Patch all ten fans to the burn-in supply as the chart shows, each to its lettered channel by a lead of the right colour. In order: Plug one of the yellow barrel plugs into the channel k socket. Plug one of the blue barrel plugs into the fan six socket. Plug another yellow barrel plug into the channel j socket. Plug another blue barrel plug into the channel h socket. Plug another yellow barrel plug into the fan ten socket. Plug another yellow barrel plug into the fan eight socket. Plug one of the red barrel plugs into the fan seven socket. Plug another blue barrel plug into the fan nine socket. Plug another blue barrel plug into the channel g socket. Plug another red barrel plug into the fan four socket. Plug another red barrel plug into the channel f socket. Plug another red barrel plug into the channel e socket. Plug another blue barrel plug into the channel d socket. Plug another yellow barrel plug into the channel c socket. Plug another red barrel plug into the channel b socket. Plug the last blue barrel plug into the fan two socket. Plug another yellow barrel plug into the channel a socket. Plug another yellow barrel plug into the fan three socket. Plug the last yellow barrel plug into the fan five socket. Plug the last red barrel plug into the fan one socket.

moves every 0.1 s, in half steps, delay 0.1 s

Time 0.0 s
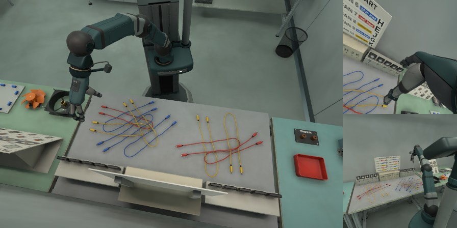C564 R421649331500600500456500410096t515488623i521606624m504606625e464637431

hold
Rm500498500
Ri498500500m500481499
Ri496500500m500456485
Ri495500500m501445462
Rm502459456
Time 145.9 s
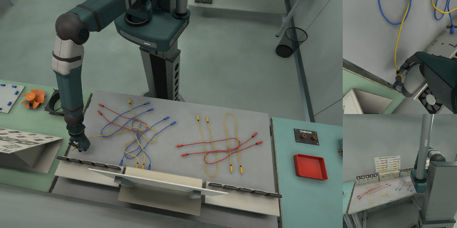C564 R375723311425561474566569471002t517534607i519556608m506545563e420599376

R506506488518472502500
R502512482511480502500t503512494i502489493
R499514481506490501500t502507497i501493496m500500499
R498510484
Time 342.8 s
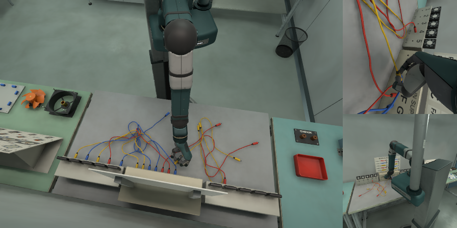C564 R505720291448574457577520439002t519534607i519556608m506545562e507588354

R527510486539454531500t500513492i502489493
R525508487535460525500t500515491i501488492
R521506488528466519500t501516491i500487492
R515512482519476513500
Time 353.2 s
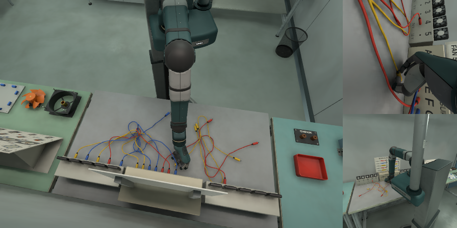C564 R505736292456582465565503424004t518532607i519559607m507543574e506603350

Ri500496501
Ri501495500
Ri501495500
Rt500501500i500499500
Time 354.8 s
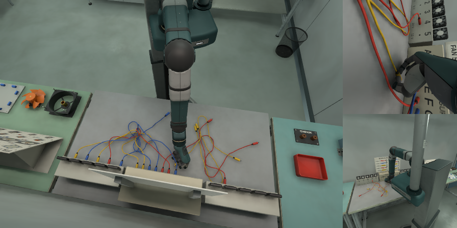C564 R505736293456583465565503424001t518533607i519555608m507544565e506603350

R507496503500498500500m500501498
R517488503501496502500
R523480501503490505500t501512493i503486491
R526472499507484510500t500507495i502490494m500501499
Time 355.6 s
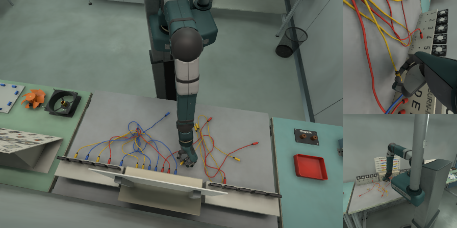C564 R513726292450578463580526445003t518533608i519555609m507546562e512593353

R510480486524460530500t500507495i502490494
R500492483524460527500t500509494i502489493
R496498483522464524500t500510494i502487492
R495498486520470518500t501511493i502486491
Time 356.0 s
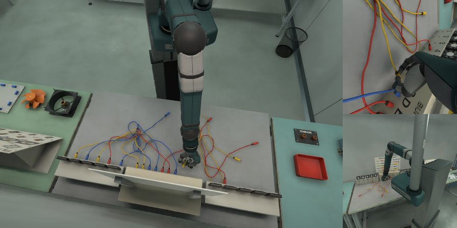C564 R514724288445574461583550476002t518533607i520555609m507546562e513591353

R494500485515478514500t501513492i502484489
R492506481511484509500t501511493i503486491
R492510481t501509494i503488492
R494508485t500505496i502491494
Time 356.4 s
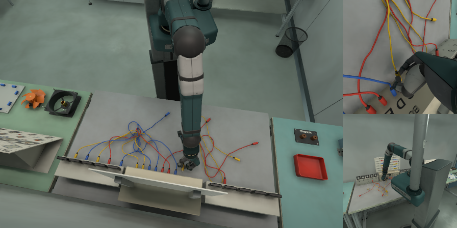C564 R512725285444573460582557491002t518533608i519555609m507546562e512595352

R496504491
hold
hold
hold
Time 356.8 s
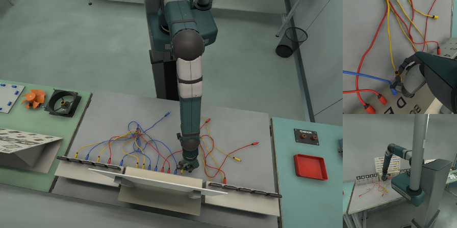C564 R512725283444573460581557491002t518533607i521554609m507546562e512596352

hold
hold
hold
hold
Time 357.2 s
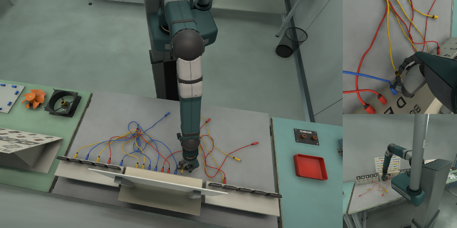C564 R512725283444573460582557491002t518533607i521554609m507546562e512596352

hold
hold
hold
R500498493494502499500
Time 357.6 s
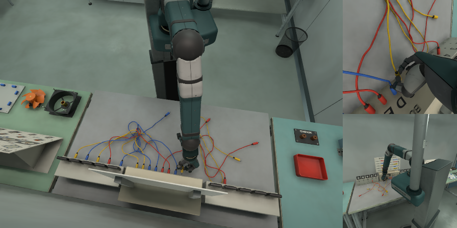C564 R512725283444573460582557491002t518533607i521554609m507546562e512596352

R500496486489502498500
R498496484489502498500
R497498485
R498500487
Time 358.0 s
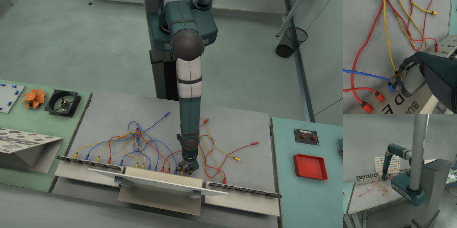C564 R512725280445571456582555486002t518533607i521554609m507546562e512596352

R498500487
R498498487
R498498487t500506496i500490494
Rt500508495i500489493
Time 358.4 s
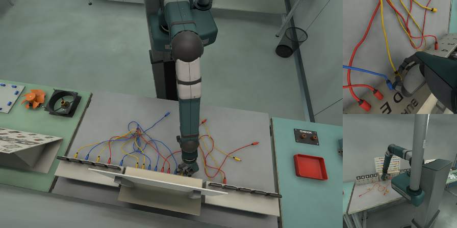C564 R511724278444571456582556486002t519533607i521554609m507546562e511597352

R500500493t500509495i500487492
Rt500511494i500486491
Rt500512493i502485490
Rt500514492i502483488
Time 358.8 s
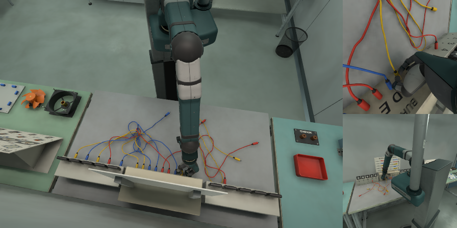C564 R511724278444571456582556486002t519533607i519555609m507546562e511598352

hold
Ri503484489
R499500491499502498500i503484488
R498500487
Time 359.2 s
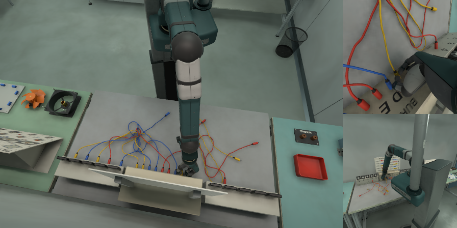C564 R511724277444571457582555485002t519533607i519554609m507546562e511598352

R497498485499502498500
R497498482499502498500
R496498481499502498500t499514491i503485490
R496498481499502498500
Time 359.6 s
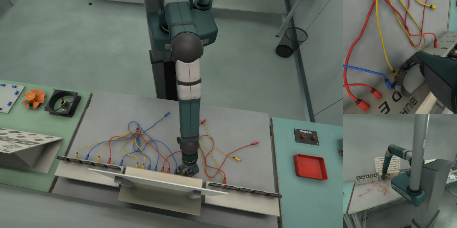C564 R511724276444571457582555484002t520533608i519554607m507546562e511598352

hold
hold
Ri502486493
hold
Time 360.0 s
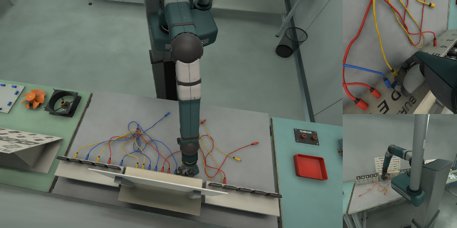C564 R511724276444571458582555483002t520533608i519553606m507546562e511599352

hold
hold
hold
R498500497
R499500506
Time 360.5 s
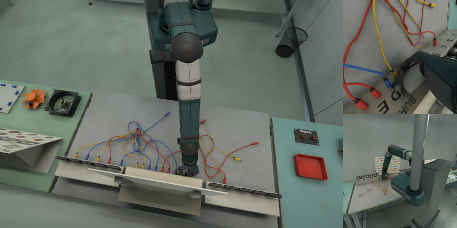C564 R511724276444571458582554483002t520533608i520553606m507546562e511598352

R499502513t498515490i502487493
R499502520
R502502523
R502502520t503513491i503485490
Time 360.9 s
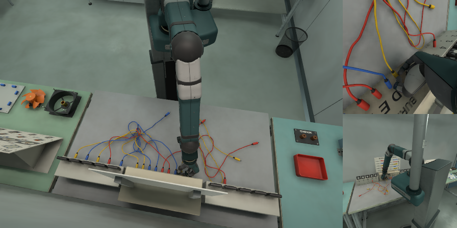C564 R512724279444571457582554483000t516539604i520549605m507546562e512596352

R500502507t503511495i502489494
hold
Rt503512494
Rt503513494i502489493
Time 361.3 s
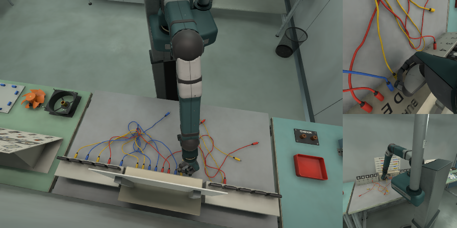C564 R512724280444571457582554483000t516538605i520548606m507546562e512596352

R497502500500498500500t503513493
hold
Rt503510495i502492495m500500498
R500500500500500500500t502505498i501497498m500501497
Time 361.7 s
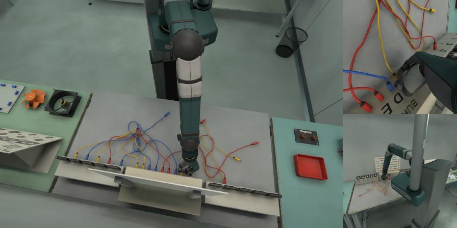C564 R512724280444571457582554484000t516539605i520548606m507546562e512596352

Rt502500500i500501500
Rm500499502
Rt501499500i499501500m500498505
Rm500498506
